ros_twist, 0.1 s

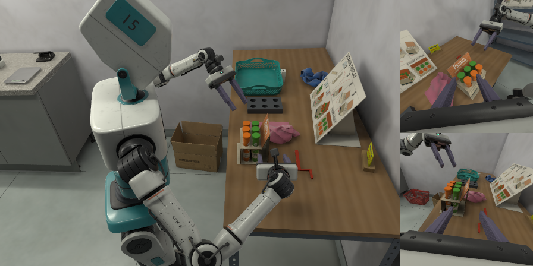R 522 -121 144, 30 85 -42, 95 -33 2, 80. L 488 158 219, 35 -68 -64, -89 -45 -1, 61. Base. Camera 120 -895 966, 14 77 -63, 97 -24 -8

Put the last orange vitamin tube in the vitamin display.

right_twist: {linear: {x: 0.000, y: 0.000, z: 0.000}, angular: {x: 0.00, y: 0.00, z: 0.00}}
right_gripper: {position: 0.080}
left_twist: {linear: {x: -0.037, y: 0.066, z: 0.092}, angular: {x: 0.00, y: 0.00, z: 0.00}}
left_gripper: {position: 0.080}
cmd_vel: {linear: {x: 0.000, y: 0.000}, angular: {z: 0.00}}
